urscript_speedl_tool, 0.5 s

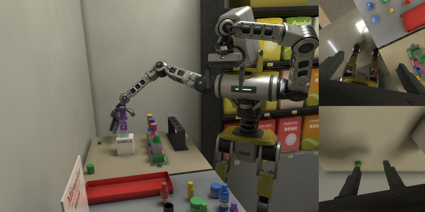R -308 486 1377, -39 89 -24, 51 0 -86, 46. L 237 159 891, 0 100 0, -86 0 51, 110. Base. Camera 1395, -1 24 97, 100 5 0

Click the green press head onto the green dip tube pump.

speedl(in_tool([-0.072, -0.083, 0.122, 0.39, 0.12, 0.86]), a=5) # right
rq_move(147) # right
speedl(in_tool([0.000, 0.000, 0.000, 0.00, 0.00, 0.00]), a=5) # left
rq_move(0) # left
set_base([0.000, 0.000, 0.000])
